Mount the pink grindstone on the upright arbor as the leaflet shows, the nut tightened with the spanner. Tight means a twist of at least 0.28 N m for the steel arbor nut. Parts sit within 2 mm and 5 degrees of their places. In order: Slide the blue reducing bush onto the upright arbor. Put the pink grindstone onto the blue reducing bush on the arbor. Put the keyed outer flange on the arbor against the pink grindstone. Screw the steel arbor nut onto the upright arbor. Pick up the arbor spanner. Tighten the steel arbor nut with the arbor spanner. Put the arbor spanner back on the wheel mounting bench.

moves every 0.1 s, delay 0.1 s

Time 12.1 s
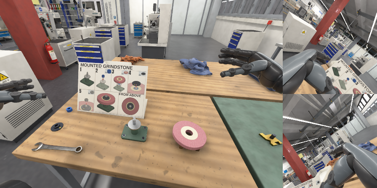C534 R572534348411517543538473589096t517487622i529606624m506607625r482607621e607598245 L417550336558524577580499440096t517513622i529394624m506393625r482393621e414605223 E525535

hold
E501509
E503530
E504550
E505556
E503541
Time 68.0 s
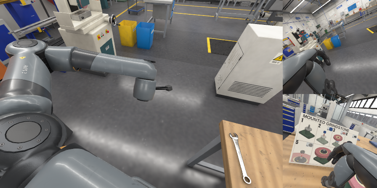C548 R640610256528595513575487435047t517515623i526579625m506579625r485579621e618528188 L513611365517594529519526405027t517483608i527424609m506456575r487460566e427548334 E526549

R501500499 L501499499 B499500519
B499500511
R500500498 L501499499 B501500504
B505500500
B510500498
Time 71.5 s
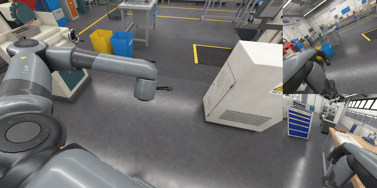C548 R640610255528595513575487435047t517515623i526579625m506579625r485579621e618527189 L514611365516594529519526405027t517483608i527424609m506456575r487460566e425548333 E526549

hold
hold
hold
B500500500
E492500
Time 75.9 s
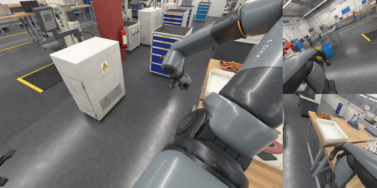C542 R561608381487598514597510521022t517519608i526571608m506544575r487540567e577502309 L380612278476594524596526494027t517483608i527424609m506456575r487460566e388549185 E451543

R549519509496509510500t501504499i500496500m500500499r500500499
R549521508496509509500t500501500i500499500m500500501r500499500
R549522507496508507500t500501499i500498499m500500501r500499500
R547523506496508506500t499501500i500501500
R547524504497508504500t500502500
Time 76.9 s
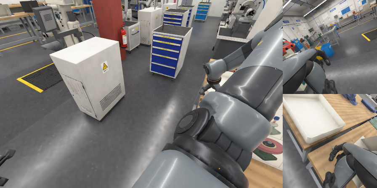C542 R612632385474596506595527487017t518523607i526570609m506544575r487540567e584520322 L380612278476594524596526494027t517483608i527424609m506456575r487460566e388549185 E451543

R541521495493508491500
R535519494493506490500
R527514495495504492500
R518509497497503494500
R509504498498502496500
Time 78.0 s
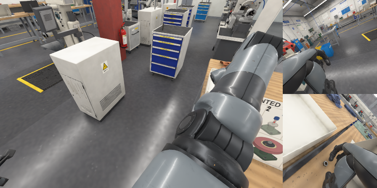C542 R633642382490599496596508473017t518523607i526570609m506544575r487541567e583534331 L380612278476594523596526494027t517483608i527424609m506456575r487460566e388549185 E451543

R509513495500500497500
R512516493500500495500
R513518492500500495500
R511519492500500495500
R508517494500500496500
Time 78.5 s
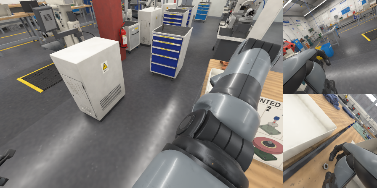C542 R638649379496600495596502473017t518523607i526570609m506544575r487541567e583539332 L380612278476594523596526494027t517483608i527424609m506456575r487460566e388549185 E451543

R504516497
R502514499
R501512499
R500507500
hold
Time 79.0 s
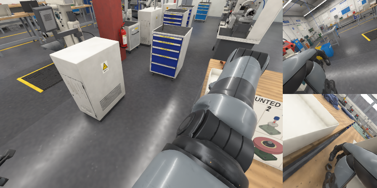C542 R640658377500600495596499473017t518523607i526570609m506544575r487541567e583546334 L380612278476594523596526494027t517483608i527424609m506456575r487460566e388549185 E451543

hold
hold
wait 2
R500501500t500502500i500498500
Rt500505500i500495500
hold
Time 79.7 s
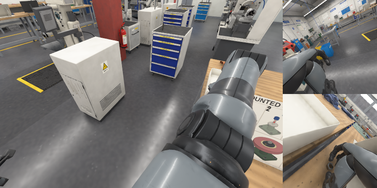C542 R640658377500600495596499473014t518524607i526568609m506544575r487541567e582546334 L380612278476594523596526494027t517483608i527424609m506456575r487460566e388549185 E451543

Ri500495500
Rt500502500i500495500
Ri500495500
Rt500502500i500495500
Rt500503500i500495500
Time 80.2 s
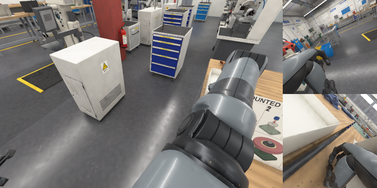C542 R640658377500600495596499473006t518529607i525560609m506544575r487541567e582546334 L380612278476594523596526494027t517483608i527424609m506456575r487460566e388549185 E451543

Rt500503500i500495500
Rt500500499i500499499
Rt500502498i500497497m500500498r500500499
Rt501505497i500495496m500500497r500500497
R501499500t501506498
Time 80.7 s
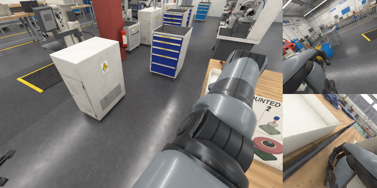C542 R640658377500600495596499473006t517529607i525559609m506544574r487541566e583546334 L380612278476594523596526494027t517483608i527424609m506456575r487460566e388549185 E451543

R500493499t501506498i500493497m500500497r500500497
R499487499m500500497r500500497
R491484501500497501500m500500497r500500497
R481485501499494502500m500500497r500500497
R469485502499491504500
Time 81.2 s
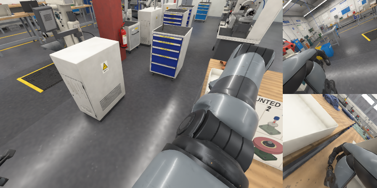C542 R638653377499600495597500476005t517529608i525559609m506544569r487541561e583542333 L380612278476594523596526494027t517483608i527424609m506456575r487460566e388549185 E451543

R459485502498488505500m500500497r500501497
R453485503498486505500
R451484502498485505500m500500497r500501498
R450484502498485505500
R450484503498485504500m500501498r500501499
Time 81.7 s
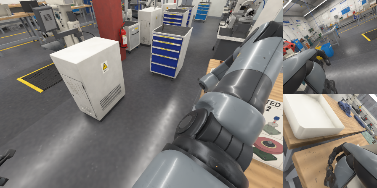C542 R612644379492599491600509502005t517529608i525559609m506544565r487542558e583526327 L380612278476594523596526494027t517483608i527424609m506456575r487460566e388549185 E451543

R450484502498485503500
R450484502499485502500
R450485502500485501500
R450485502501485500500e502494493
R449484502501484499500
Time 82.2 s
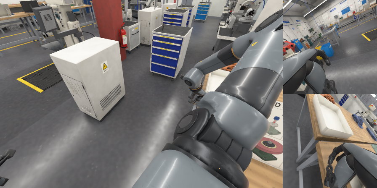C542 R587637380492599488595511528006t517529608i525559609m506545564r486543557e583520323 L380612278476594523596526494027t517483608i527424609m506456575r487460566e388549185 E451543

R449484503502484499500
R450485502503484499500
R449485501503484499500
R449484501503485499500
R450484501503485499500
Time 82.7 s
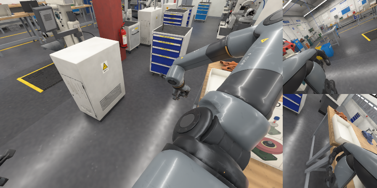C542 R560628382498600491583507555006t517529608i525558609m506545564r486543557e583518322 L380612278476594523596526494027t517483608i527424609m506456575r487460566e388549185 E451543

R450484502504484499500
R450485502504484500500
R450485501503485500500
R451485501503485500500
R455485501503486500500
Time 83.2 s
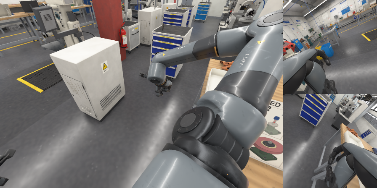C542 R533619384501600497564502577006t517529608i525558609m506545564r486543557e581522326 L380612278476594523596526494027t517483608i527424609m506456575r487460566e388549185 E451543

R461487501502488501500
R470491501501491501500
R481494501501494501500
R491497500
hold
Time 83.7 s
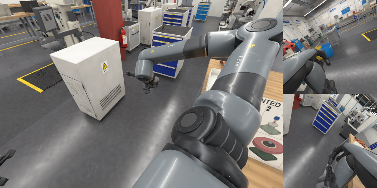C542 R517614385500600500549500587006t517529608i525558609m506545564r486543557e579527332 L380612278476594523596526494027t517483608i527424609m506456575r487460566e388549185 E451543

hold
R500500500
hold
B496500498
B489500496
B481500492
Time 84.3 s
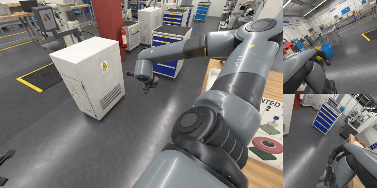C542 R517615384500600500549500587006t517529608i525558609m506545564r486543557e580527331 L381613278476594523596526494027t517483608i527424609m506456575r487460566e389549184 E451543

R503498498500500500500 B474500489
B466501485
B459501482
B452501481
B447501480
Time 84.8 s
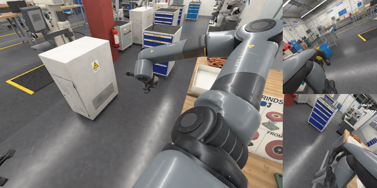C542 R517614385500600500549500587006t517529608i525558609m506545564r486543557e579527331 L380612278476594523596526494027t517483608i527424609m506456575r487460566e388549184 E451543

R502499498 B442501477
L501499499 B438501475
B434502473
B431502471
B429502471
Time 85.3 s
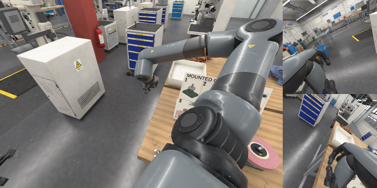C542 R517614385500600500549500587006t517529608i525558609m506545564r486543557e579527332 L380612278476594523596526494027t517483608i527424609m506456575r487460566e388549184 E451543

L501499499 B428502473
B428502472
B429502472
B430502473
B433502473
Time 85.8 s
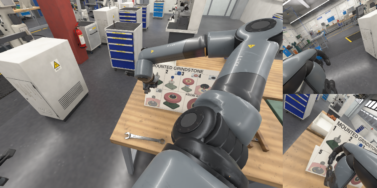C542 R517614385500600500549500587006t517529608i525558609m506545564r486543557e574527335 L380612278476594523596526494027t517483608i527424609m506456575r487460566e385549186 E451543

B436502475
B440501477
B445501479
B451501480
B457501482
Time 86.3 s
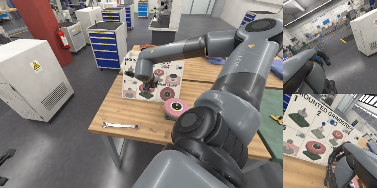C542 R517614385500600500549500587006t517529608i525558609m506545564r486543557e578527332 L380612278476594524596526494027t517483608i527424609m506456575r487460566e387550185 E451543

R498501501 L498501501 B464501486
B471501489
B479500492
B487500496
B494500498
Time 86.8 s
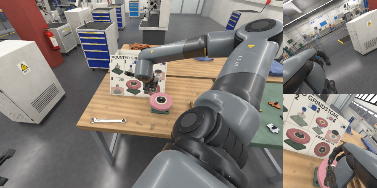C542 R516614385500600500549500587006t517529608i525558609m506545564r486543557e578527333 L380612278476594524596526494027t517483608i527424609m506456575r487460566e387549185 E451543

hold
L499501501
hold
hold
hold
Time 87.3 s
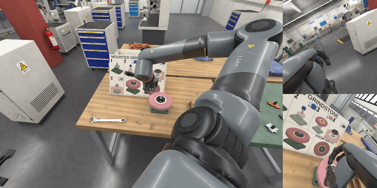C542 R517614385500600500549500587006t517529608i525558609m506545564r486543557e579527332 L380612278476594523596526494027t517483608i527424609m506456575r487460566e388549184 E451543

hold
hold
R508503502499500499500
R518506504499500498500
R529509506499500498500
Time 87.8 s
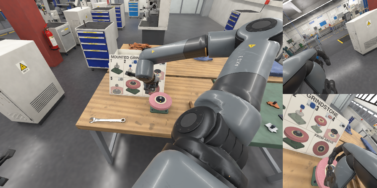C542 R520616385502600499549500587006t517529608i525558609m506545564r486543557e579526331 L380612278476594523596526494027t517483608i527424609m506456575r487460566e388549184 E451543

R536511507498500497500
R536512508498500496500
R531513507498500497500
R519514504
R508513502
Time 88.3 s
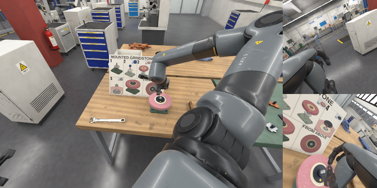C542 R536622388506600496549500587006t517529608i525558609m506545564r486543557e581522327 L380612278476594523596526494027t517483608i527424609m506456575r487460566e388549185 E451543

R502509500
hold
hold
hold
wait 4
R499502500
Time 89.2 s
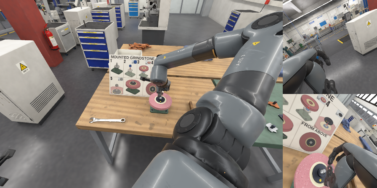C542 R537625389506600496549500587006t517529608i525558609m506545564r486543557e581523328 L380612278476594523596526494027t517483608i527424609m506456575r487460566e388549185 E451543

R499505500
R499508499
R499508499
R500508500
R500508500
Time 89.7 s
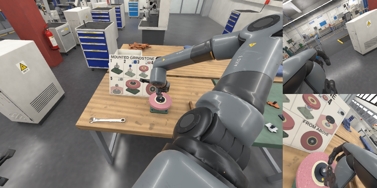C542 R536628388506600496549500587006t517529608i525558609m506545564r486543557e580525330 L380612278476594523596526494027t517483608i527424609m506456575r487460566e388549185 E451543

R500507500
R500506500
hold
hold
hold
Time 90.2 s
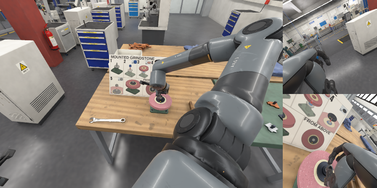C542 R536631389506600496549500587006t517529608i525558609m506545564r486543557e580527331 L380612278476594523596526494027t517483608i527424609m506456575r487460566e388549184 E451543

hold
R500501499t502505498i500495498
Rt501502499i500498499
Rt500499500i500501500
R499500499t500498500
R492499500t500497500i500502500
R486498500t500497500i500503500
R487498496t500496500i501506500m500500502r500499501
R496499491t500499500m500499505r500499505
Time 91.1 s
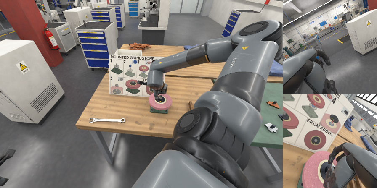C542 R532630388506600496549500587011t517526607i525563609m506545564r486542557e579529332 L380612278476594523596526494027t517483608i527424609m506456575r487460566e388549184 E451543

R514500488t500501500m500500506r500499505
R530500490m500500506r500499505
R528500502m500500506r500499505
R520501510i500496498r500499504
R494499516r500500503 L503498500
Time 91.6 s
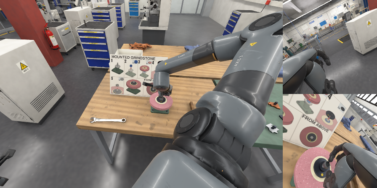C542 R541630387506600496549500587012t517526607i526566609m506544574r487540565e581524329 L380612278476594524596526494027t517483608i527424609m506456575r487460566e388549185 E451543

R473500513m500500501 L501500501
R471501499r500500501 L498502501
R484500486 L497502499
R510499481i500501500
R530499486 L502498497
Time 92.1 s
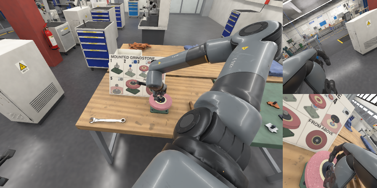C542 R533631386506600496549500587011t517527607i526566609m506544575r487540567e580528332 L381613278476594523596526494027t517483608i527424609m506456575r487460566e389549184 E451543

R528500501500500500500
R515501514i500500501 L502499501
R490501519i500500501
R471501514
R471499500
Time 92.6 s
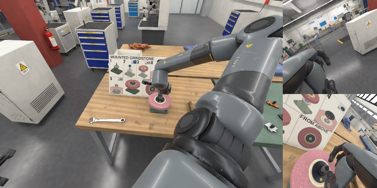C542 R538631389507600495549501587013t514526608i526566609m506544575r487540567e579526330 L380612278476594523596526494027t517483608i527424609m506456575r487460566e387549185 E451543

R485500486 L498500499
R510500481
R529499486
R528500502 L502499500
R518502511
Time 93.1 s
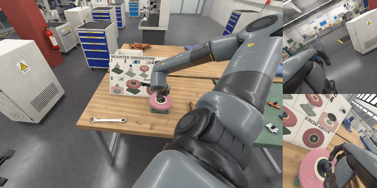C542 R539631385507600496549500587013t517526608i526569610m506544575r487540567e580525329 L380612278476594523596526494027t517483608i527424609m506456575r487460566e388549184 E451543

R492500517i500498499
R471500513
R471500500
R486501487 L498501500
R509500482
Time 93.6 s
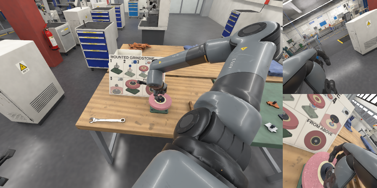C542 R533631388507600496549500587012t517526608i526566609m506544575r487540567e579529332 L380612278476594523596526494027t517483608i527424609m506456575r487460566e388549184 E451543

R528499486
R528499500 L502499499
R522501510
R494499517 L503499501
R473500513
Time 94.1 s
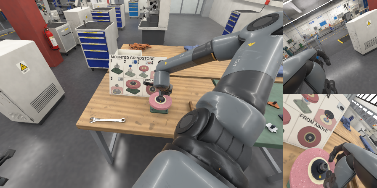C542 R541631389507600496549500587012t517526608i526566609m506544575r487540567e580524329 L380612278476594524596526494027t517483608i527424609m506456575r487460566e387549185 E451543

R470500500 L498501501
R483501487 L496501500
R509501482 L498500498
R529499486
R528499501
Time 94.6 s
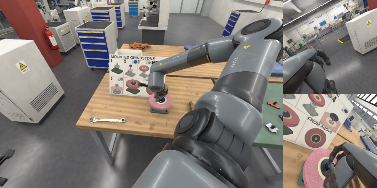C542 R535631385506600497548500587012t517526608i526567609m506544575r487540567e580527331 L380612278476594523596526494027t517483608i527424609m506456575r487460566e389549184 E451543

R523501511 L503499500
R494499516 L503499501
R473501512
R470501500
R484501487 L497502500
